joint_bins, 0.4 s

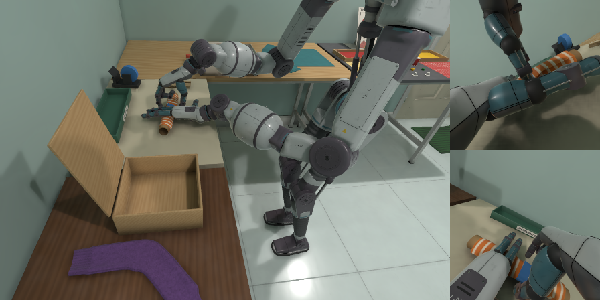R joints 20 21 -24 110 5 -70 35, 641 -135 825, 10 9 -99, 99 -6 10, 41, tips 21 15 153, 21 100 154, 9 54 93. L joints 24 15 -52 93 -36 -48 70, 636 -79 735, 46 -11 -88, -88 7 -47, 119, tips 155 -9 50, 37 -177 119, 6 -190 125. Torso joints 552. Base. Camera 555 830 1384, -13 -76 -64, -99 12 6

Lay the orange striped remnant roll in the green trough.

127 128 128 127 127 129 128 89 128 129 128 128 128 128 128 128 128 128 128 128 128 128 128 128 255 128 128 128 128 128 128 128 128 128 128 128 128 128
